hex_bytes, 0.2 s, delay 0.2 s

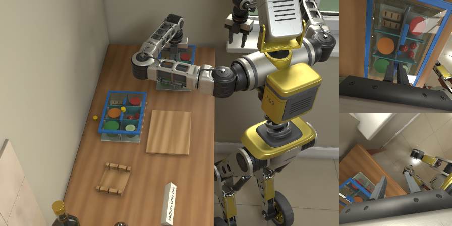R 276 1134 1519, 0 100 0, 86 0 -50, 48. L 2 1206 1481, 0 100 0, 99 0 -11, 9. Base. Camera 1305, -1 72 69, 100 2 0

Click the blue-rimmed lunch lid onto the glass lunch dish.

80080080080080080090B7FC80283D800800800FFF800800800
